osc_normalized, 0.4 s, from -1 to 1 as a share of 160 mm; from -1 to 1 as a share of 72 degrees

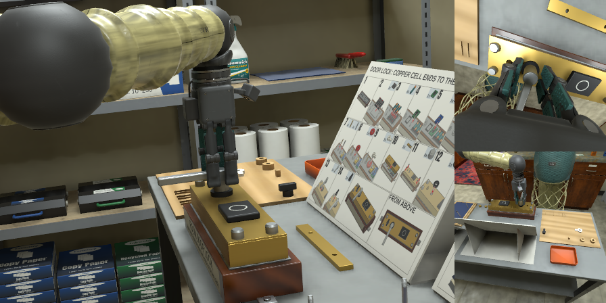R 620 -161 122, 0 0 -100, 8 -100 0, 38. Camera 510 -1206 381, 12 97 -21, 99 -14 -8

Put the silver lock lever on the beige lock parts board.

[0.001, 0.000, -0.034, 0.000, 0.000, 0.000, 0.33]
